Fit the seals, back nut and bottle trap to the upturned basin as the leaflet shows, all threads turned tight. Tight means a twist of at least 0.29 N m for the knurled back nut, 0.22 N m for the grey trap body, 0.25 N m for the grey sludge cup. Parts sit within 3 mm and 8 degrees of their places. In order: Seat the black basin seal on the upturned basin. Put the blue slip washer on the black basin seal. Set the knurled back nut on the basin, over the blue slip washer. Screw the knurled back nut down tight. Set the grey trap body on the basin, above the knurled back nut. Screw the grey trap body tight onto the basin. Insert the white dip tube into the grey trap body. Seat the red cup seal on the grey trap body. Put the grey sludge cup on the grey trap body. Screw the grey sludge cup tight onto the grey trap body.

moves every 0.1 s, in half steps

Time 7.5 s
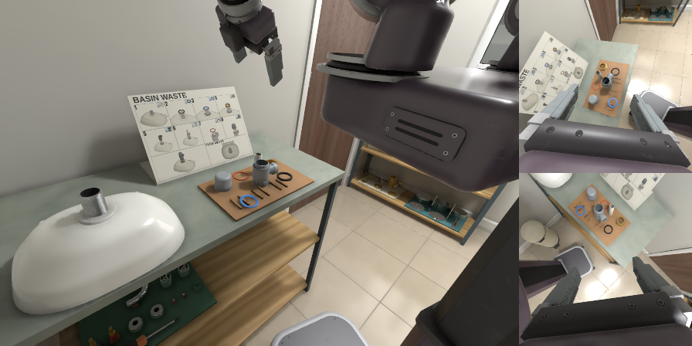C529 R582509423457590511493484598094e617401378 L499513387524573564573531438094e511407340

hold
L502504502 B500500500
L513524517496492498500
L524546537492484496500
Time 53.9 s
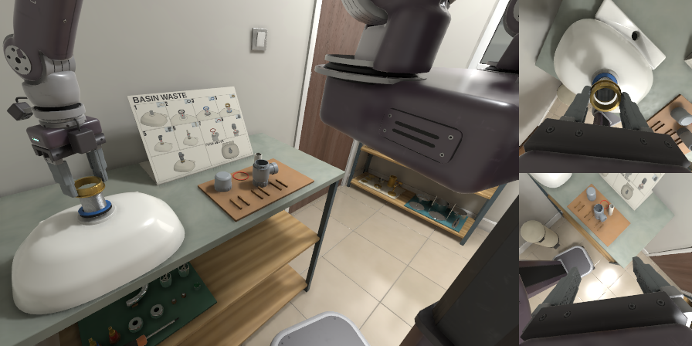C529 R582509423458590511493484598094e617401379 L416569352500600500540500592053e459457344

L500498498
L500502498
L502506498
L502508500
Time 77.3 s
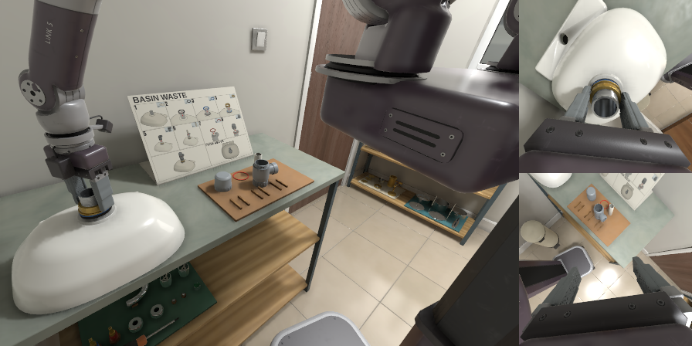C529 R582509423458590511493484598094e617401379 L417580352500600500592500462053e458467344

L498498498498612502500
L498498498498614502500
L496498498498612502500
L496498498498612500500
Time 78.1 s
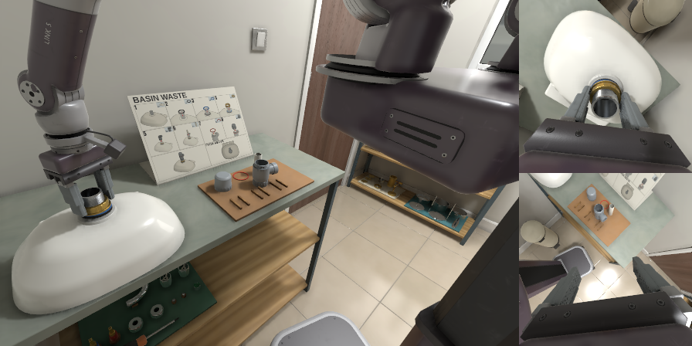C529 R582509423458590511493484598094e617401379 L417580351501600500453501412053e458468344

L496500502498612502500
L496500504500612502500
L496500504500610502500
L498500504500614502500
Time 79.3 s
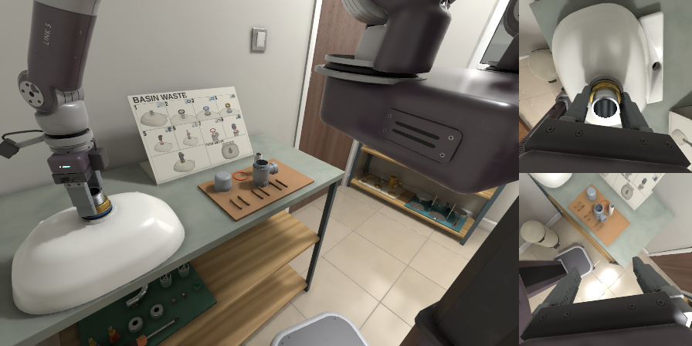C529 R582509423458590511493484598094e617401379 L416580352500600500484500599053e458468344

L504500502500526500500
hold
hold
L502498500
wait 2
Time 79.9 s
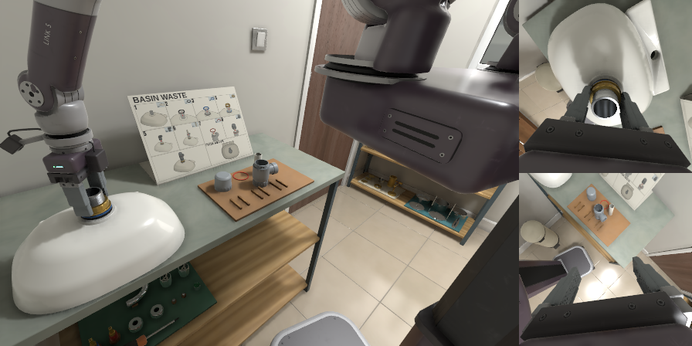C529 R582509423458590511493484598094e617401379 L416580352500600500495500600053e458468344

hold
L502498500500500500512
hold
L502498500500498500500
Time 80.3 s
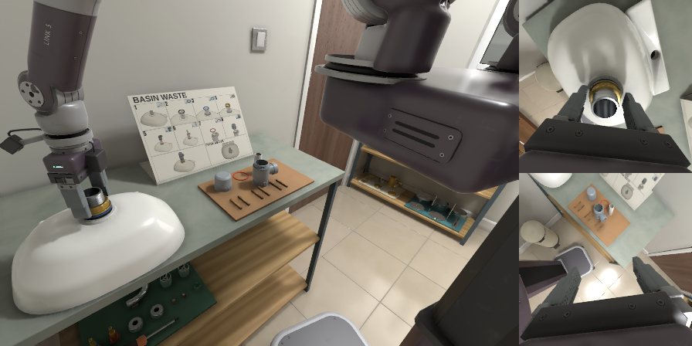C529 R582509423458590511493484598094e617401379 L416581352500600500495500600065e458468344

L502498500500468500500
L504498502502424500500
L504498502502396502500
L504498500500390500500
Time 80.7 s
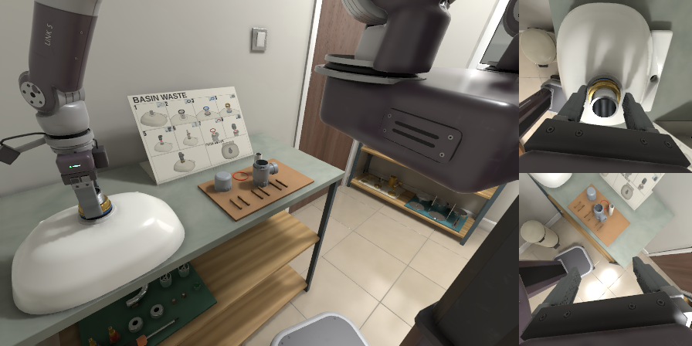C529 R582509423458590511493484598094e617401379 L416581352500600500440500580065e459468344

L504496500500388500500
L502496500500390500500
L502498498502390500500
L502498498502390500500
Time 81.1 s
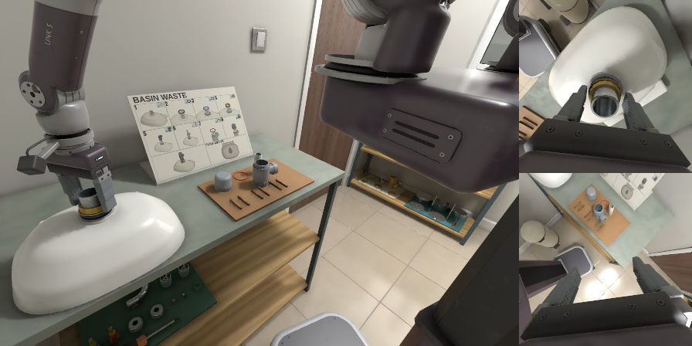C529 R582509423458590511493484598094e617401379 L416581352500600500401500510065e459468344

L504498500500388500500
L504498500500390500500
L502498500502392500500
L502496500502390500500
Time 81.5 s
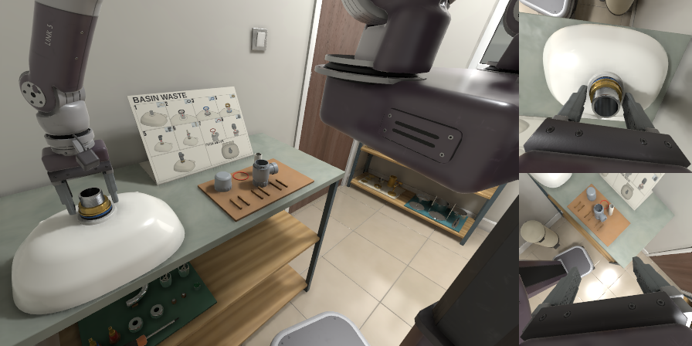C529 R582509423458590511493484598094e617401379 L416581352500600500425500434065e459468344

L502496500500390500500
L504498500500388500500
L504498500502390500500
L502498498502390500500
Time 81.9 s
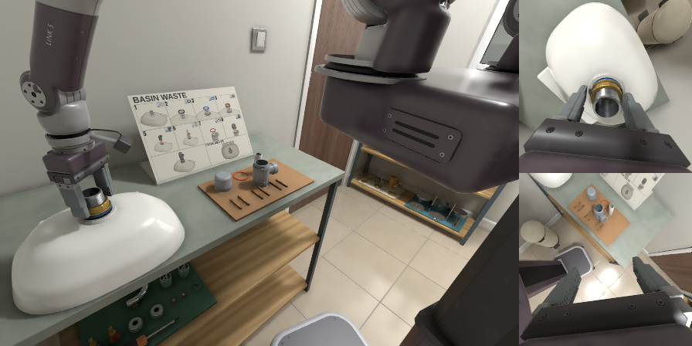C529 R582509423458590511493484598094e617401379 L417581352500600500499500400065e459468344

L502498498500390500500
L502498500500390500500
L502498500502390502500
L502496500502392502500
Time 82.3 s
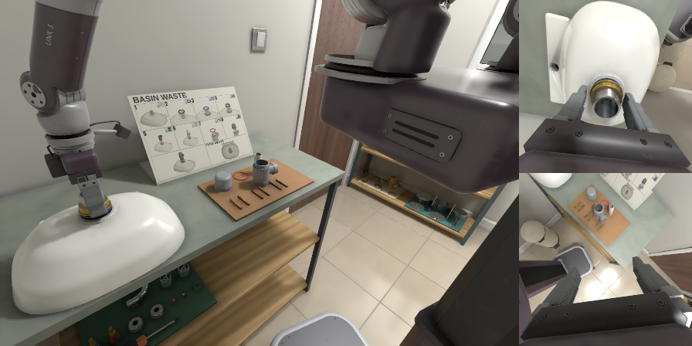C529 R582509423458590511493484598094e617401379 L417581352500600500573500432065e459468344

L502496500502390500500
L502498500500390500500
L502498498500390500500
L502498500502388500500
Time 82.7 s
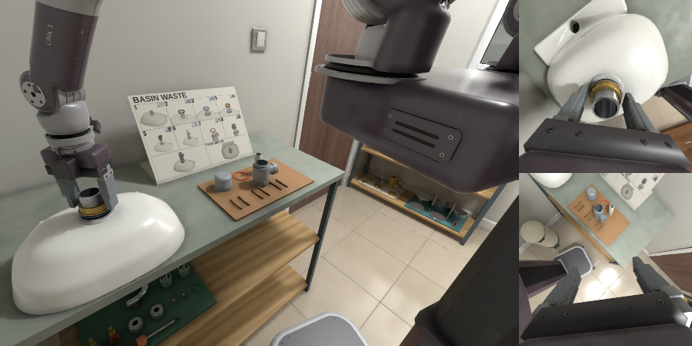C529 R582509423458590511493484598094e617401379 L417581352500600500600500509065e459468344

L502498500502390500500
L504498498500390500500
L504496498500390500500
L502496500500392502500
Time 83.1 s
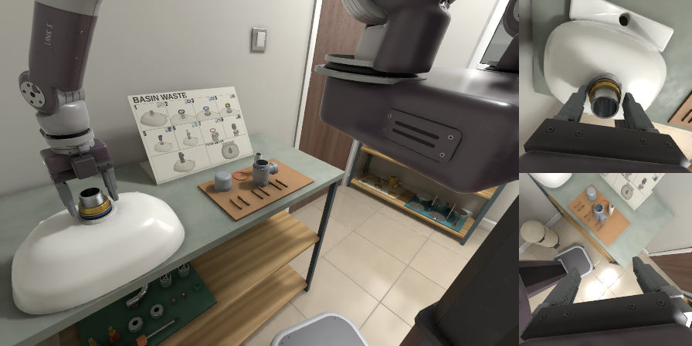C529 R582509423458590511493484598094e617401379 L417580352500600500560500580065e459468344

L502498500500424502500
L502498500500468500500
hold
hold
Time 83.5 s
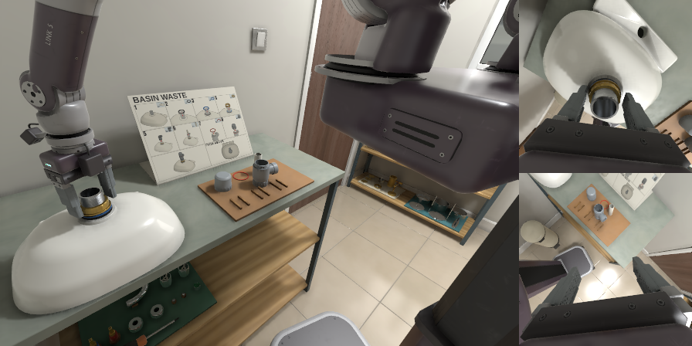C529 R582509423458590511493484598094e617401379 L417581352500600500539500592065e459468344

L502498500500502500480
hold
hold
hold
hold
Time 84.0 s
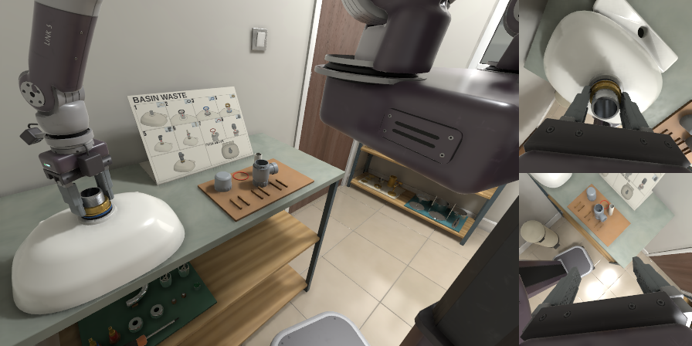C529 R582509423458590511493484598094e617401379 L416581352500600500540500592053e459468344

L504498500500532500500
L504498500500578500500
L504498500500604500500
L504498500500610500500
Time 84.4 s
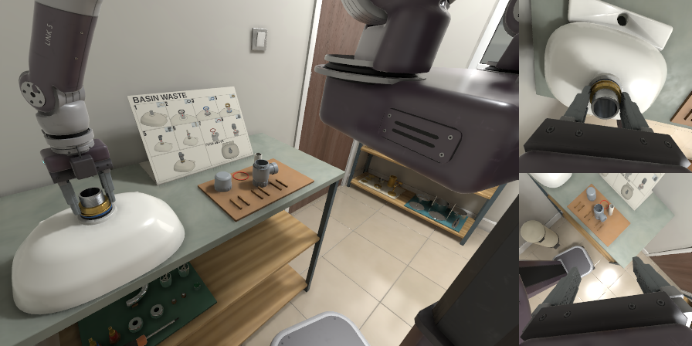C529 R582509423458590511493484598094e617401379 L416581352500600500578500563053e459468344

L504498500500610500500
L502498500500612500500
L502498500498612500500
L502498500498612502500
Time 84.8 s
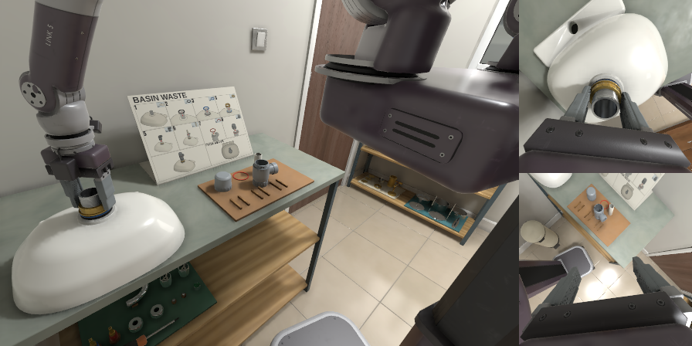C529 R582509423458590511493484598094e617401379 L417581352500600500599500486053e459468344

L502498500500612500500
L500498500500612500500
L500498500500614500500
L500498500498612502500
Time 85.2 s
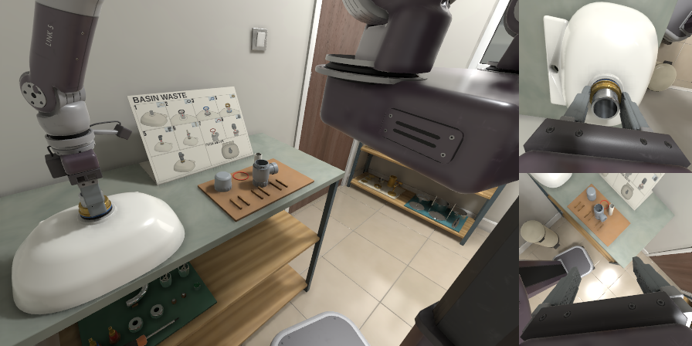C529 R582509423458590511493484598094e617401379 L417581352501600500556500417053e459468344

L500498500498612502500
L500498500498612500500
L498498500498612500500
L498498502498612500500
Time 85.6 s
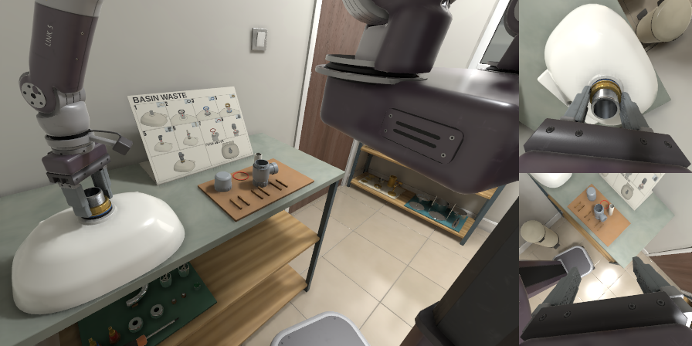C529 R582509423458590511493484598094e617401379 L417581352500600500475500403053e459468344

L498498502498610502500
L498498502498610502500
L500498502500610502500
L500498504500612502500
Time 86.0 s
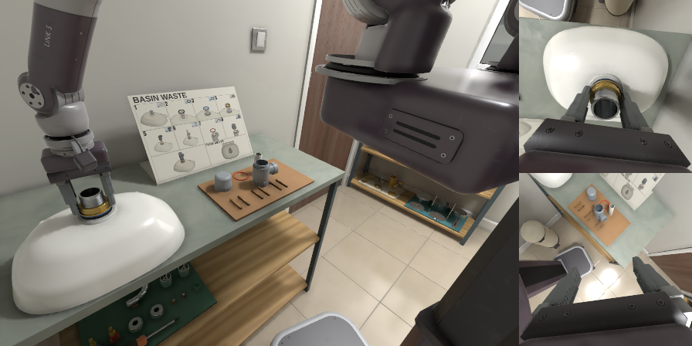C529 R582509423458590511493484598094e617401379 L417581351501600500412501453053e459468344

L500498504500612502500
L500498504500610502500
L500498504500610502500
L502498504500612502500
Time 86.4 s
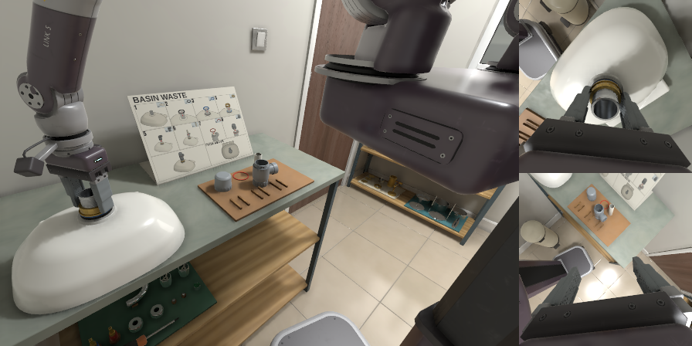C529 R582509423458590511493484598094e617401379 L417581351501600500406501534053e459469344

L502498504500610502500
L502498504500610502500
L504498504500610502500
L504498504500610502500
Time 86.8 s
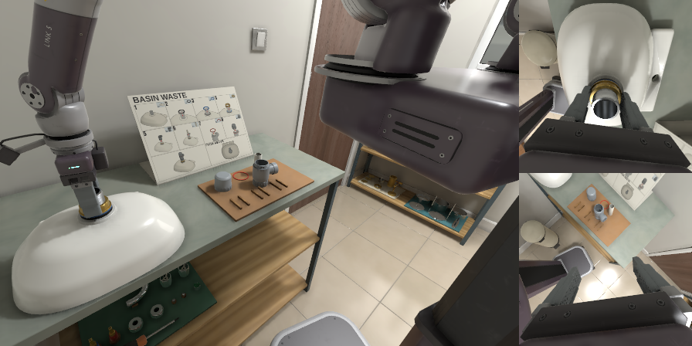C529 R582509423458590511493484598094e617401379 L416581352500600500461500592053e459468344

L504498504500578500500
L504498502500534500500
hold
hold
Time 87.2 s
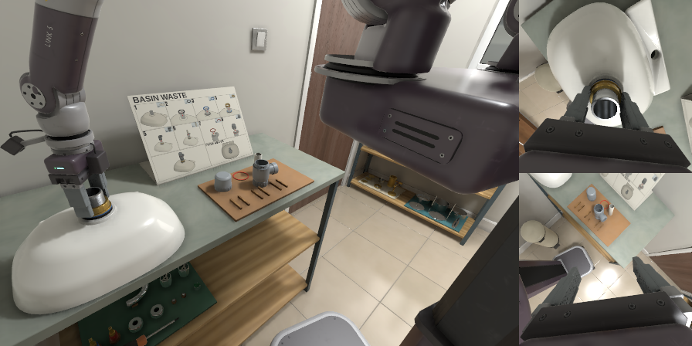C529 R582509423458590511493484598094e617401379 L416581352500600500496500600053e459468344

L502498500500500500500
hold
hold
hold
hold
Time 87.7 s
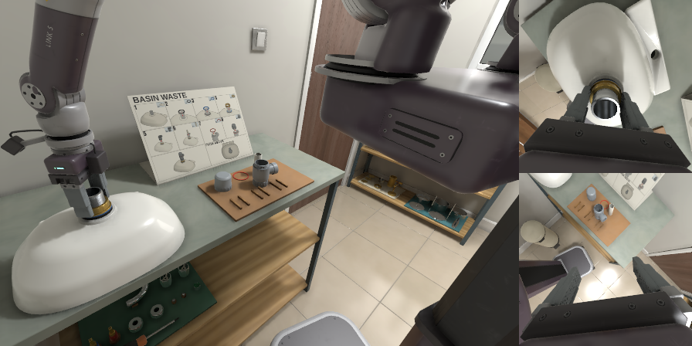C529 R582509423458590511493484598094e617401379 L416581352500600500496500600053e459468344

L502498500500500500512
hold
hold
hold
L504496500500476500500
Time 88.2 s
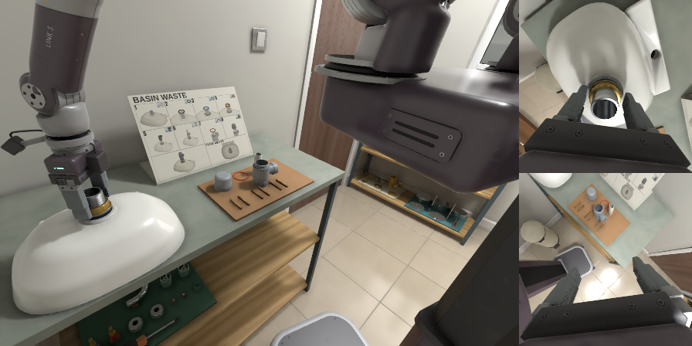C529 R582509423458590511493484598094e617401379 L416581352500600500496500600065e459469344

L504496502500438500500
L504498502502412500500
L504498500502402500500
L502498498500400500500
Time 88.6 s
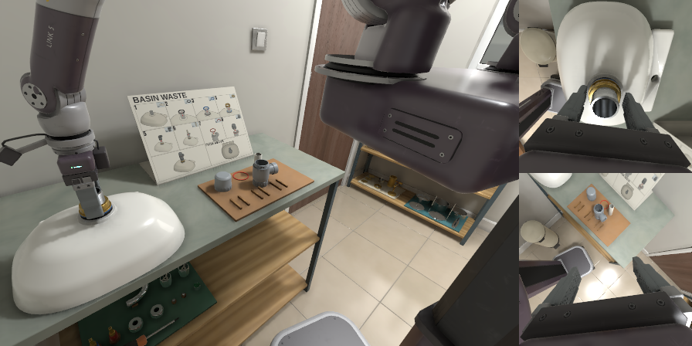C529 R582509423458590511493484598094e617401379 L417581352500600500442500581065e459468344

L502496500500400500500
L502496500502402500500
L504498500502402500500
L504498500500402500500
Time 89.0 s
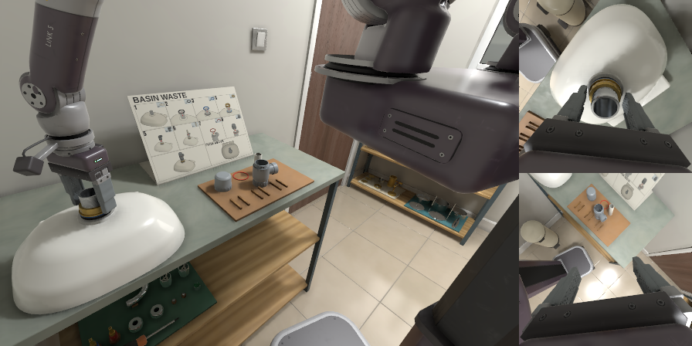C529 R582509423458590511493484598094e617401379 L417581352500600500402500519065e459468344

L502498500500402500500
L502498500500400500500
L502498498500402500500
L502496498502402500500
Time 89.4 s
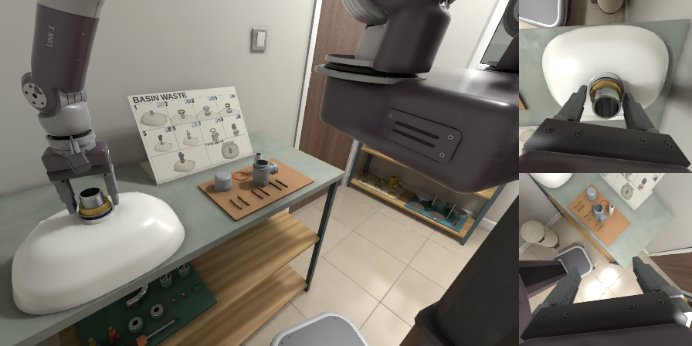C529 R582509423458590511493484598094e617401379 L417581352500600500415500447065e459468344

L502496500502402500500
L502498500500424500500
L502498500500466500500
hold
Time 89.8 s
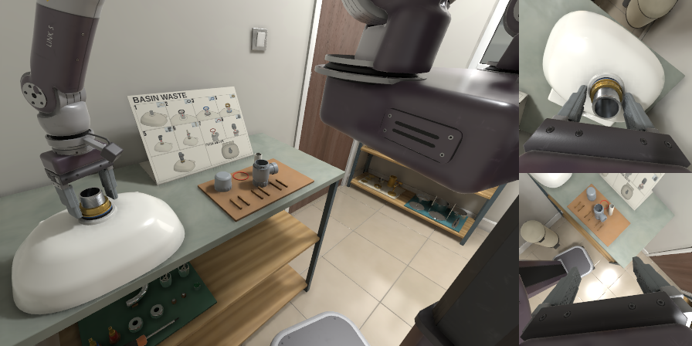C529 R582509423458590511493484598094e617401379 L417581352500600500453500412065e459468344

hold
L504498498500500500480
hold
L502498500
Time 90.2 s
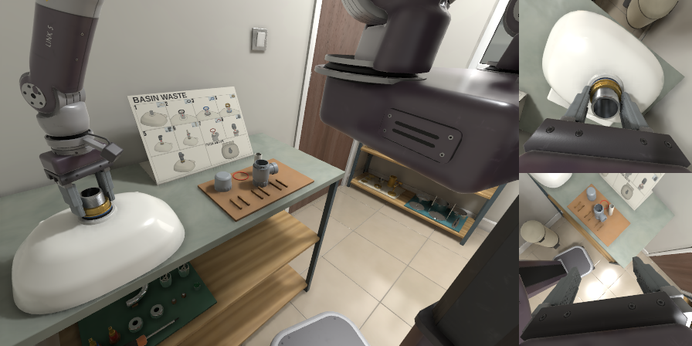C529 R582509423458590511493484598094e617401379 L417581352500600500453500412053e459468344

hold
L502498502500506500500
L502498502500538500500
L502498502500574500490
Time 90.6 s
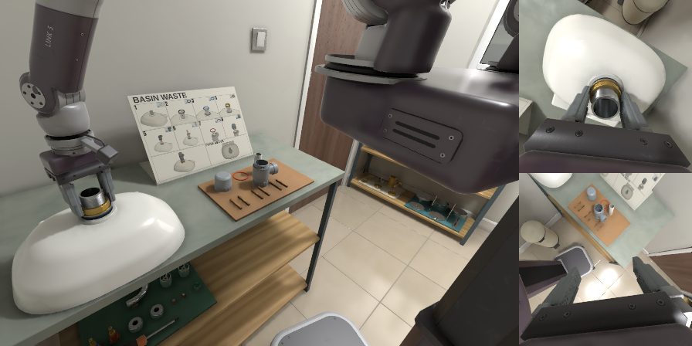C529 R582509423458590511493484598094e617401379 L417581352500600500437500422053e459469344

L502498502500592500500
L502498502500594502500
L502498502500594502500
L502498502498596500500
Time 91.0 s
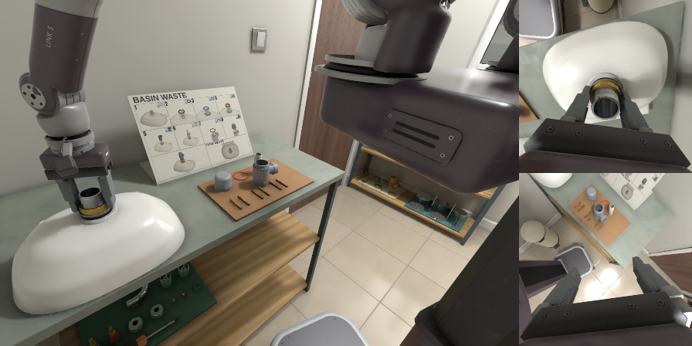C529 R582509423458590511493484598094e617401379 L417581352500600500402500481053e459468344

L502498502498594500500
L502498502500592502500
L502498502500594502500
L502498502500590502500
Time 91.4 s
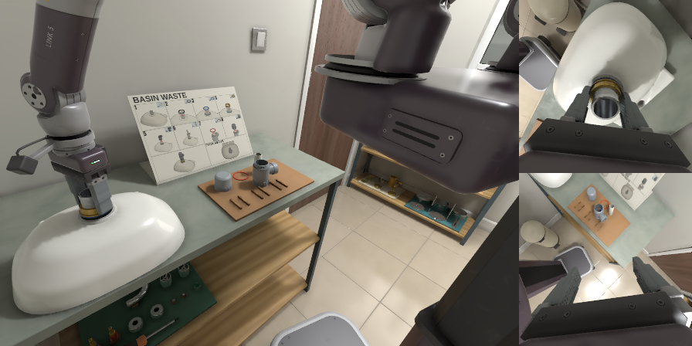C529 R582509423458590511493484598094e617401379 L417581352500600500412500548053e459469344

L502498502500566502500
L502498502500542500500
L502498502500524500500
L500496500500516500500
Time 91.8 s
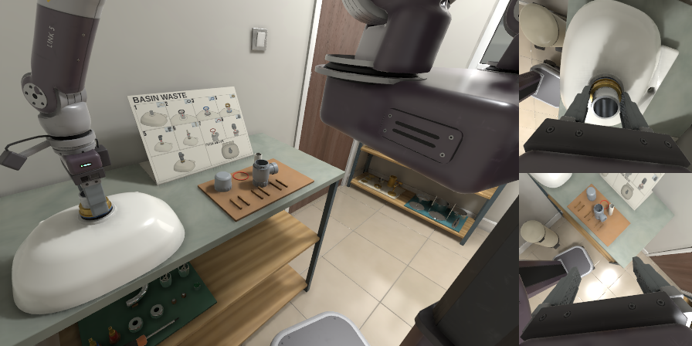C529 R582509423458590511493484598094e617401379 L417581352500600500430501571053e459469344

L500496500500510502500
hold
hold
hold
L498496500500508502500
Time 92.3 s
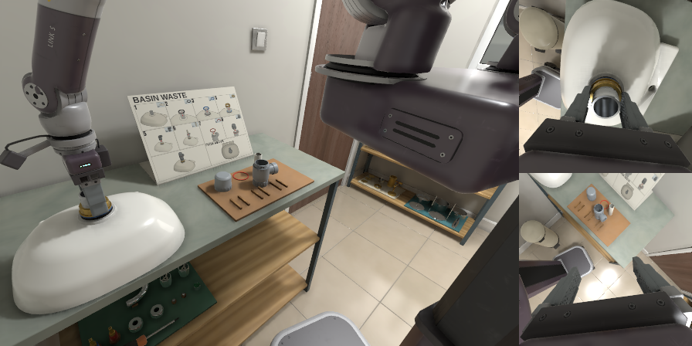C529 R582509423458590511493484598094e617401379 L417581352500600500431500573052e459468345

L498496500500512500500
hold
L498498500500506502500
hold
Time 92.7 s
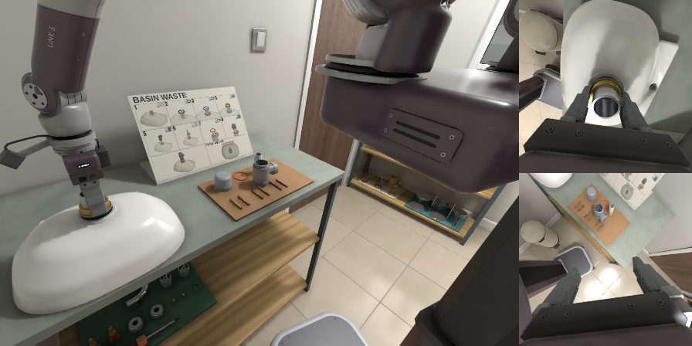C529 R582509423458590511493484598094e617401379 L417581352500600500434501575052e459469344

hold
L498498500500504502516
hold
hold
hold
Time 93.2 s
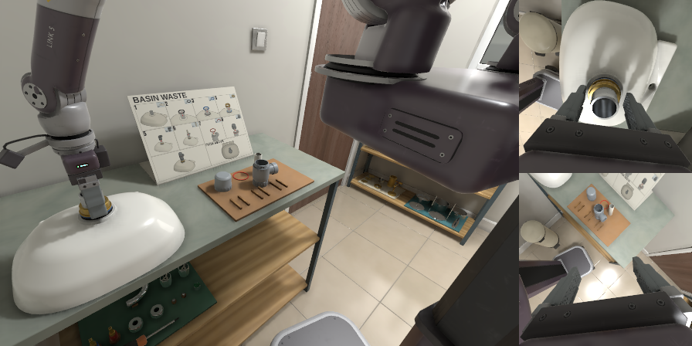C529 R582509423458590511493484598094e617401379 L416581352500600500435500576068e459469344

L504496498
hold
hold
hold
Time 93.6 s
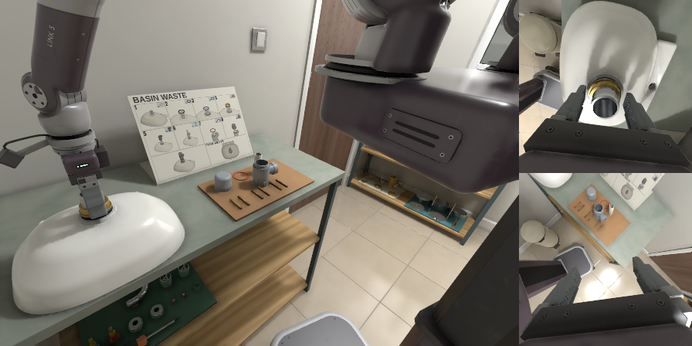C529 R582509423458590511493484598094e617401379 L417581352500600500436500577068e459468344

hold
L502480500
L504460500
L504448500
L508448502500498500500
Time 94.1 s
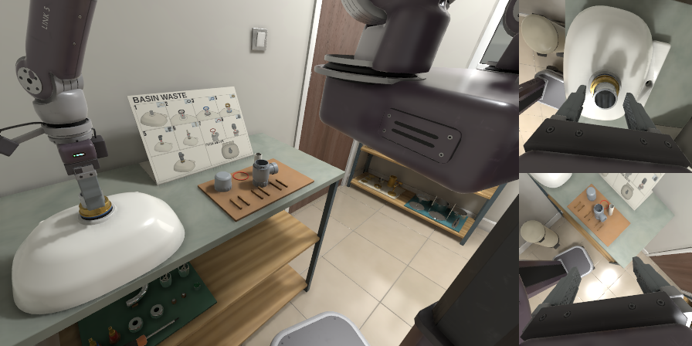C529 R582509423458590511493484598094e617401379 L417574352499600500436500577068e460462344

L525460519500484500500
L546480537502468498500
L563494552502456498500
L573502558500452500494
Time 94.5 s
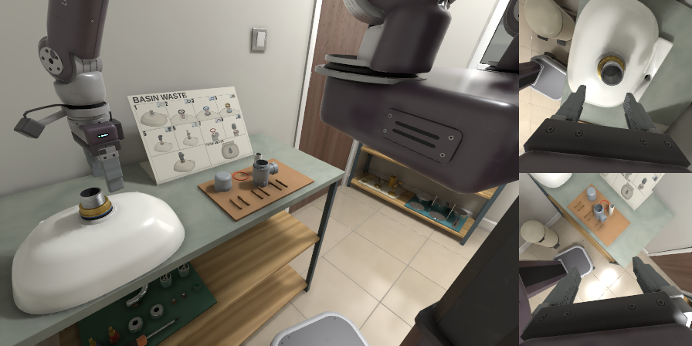C529 R582509423458590511493484598094e617401379 L425569359500600500421500561068e464454349

L578506560500450500500
L580508562502448498500
L578510562502450498500
L578512562502450500500
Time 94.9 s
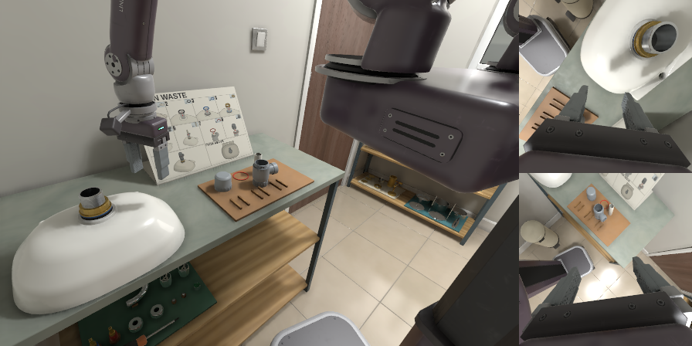C529 R582509423458590511493484598094e617401379 L442571373500600500404500527062e471451359

L578512562502450500500
L578512562502450498500
L580512562502448498500
L580512560502448498500
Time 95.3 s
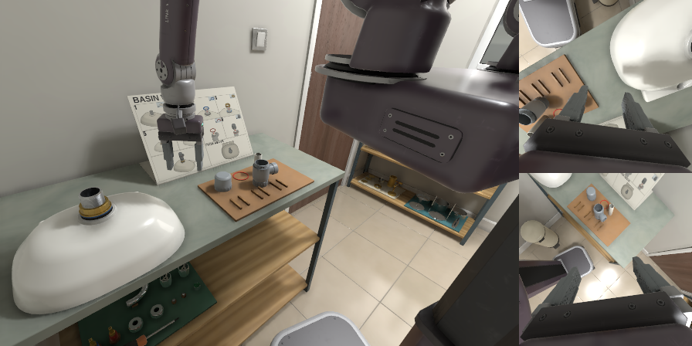C529 R582509424458590511493484598094e617401379 L459574386500600500401500489062e479452371

L578512562502450498500
L578514562502450498500
L578516562502450500500
L578514562502448500500
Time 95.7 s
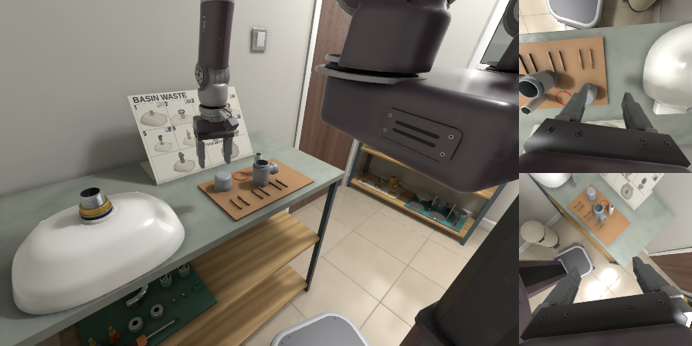C529 R582509424458590511493484598094e617401379 L475577399499600500412499453062e489454383

L578514562502448498500
L578514562502450498500
L578514562502450498500
L578514562502450498500
